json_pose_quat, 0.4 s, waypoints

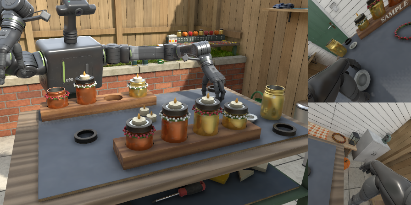R 480 -336 1077, 1 -1 -100, 69 -73 1, 93, tips 15 -7 124, 21 101 126, 4 101 125, -12 101 122, -27 97 106. L 624 412 890, 2 0 -100, -99 11 -2, 78, tips 15 -1 124, 24 -94 126, 6 -95 125, -10 -40 65, -21 -39 59. Base. Camera 1361 -455 1290, -75 56 -36, 60 80 0
{"right": {"position": [0.480, -0.336, 1.077], "rotation": [0.005, 0.929, 0.369, 0.005], "gripper": 0.093, "thumb": [0.015, -0.007, 0.124], "index": [0.021, 0.101, 0.126], "middle": [0.004, 0.101, 0.125], "ring": [-0.012, 0.101, 0.122], "little": [-0.027, 0.097, 0.106]}, "left": {"position": [0.624, 0.412, 0.890], "rotation": [0.007, -0.669, 0.743, -0.006], "gripper": 0.078, "thumb": [0.015, -0.001, 0.124], "index": [0.024, -0.094, 0.126], "middle": [0.006, -0.095, 0.125], "ring": [-0.010, -0.040, 0.065], "little": [-0.021, -0.039, 0.059]}, "base": [0.000, 0.000, 0.000]}

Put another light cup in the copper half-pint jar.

{"right": {"position": [0.480, -0.335, 1.077], "index": [0.021, 0.102, 0.125], "ring": [-0.012, 0.102, 0.122], "little": [-0.028, 0.101, 0.104]}, "left": {"position": [0.625, 0.412, 0.888], "gripper": 0.074, "thumb": [0.015, -0.005, 0.124], "index": [0.024, -0.090, 0.125], "middle": [0.006, -0.090, 0.125], "ring": [-0.010, -0.040, 0.066], "little": [-0.021, -0.040, 0.059]}}
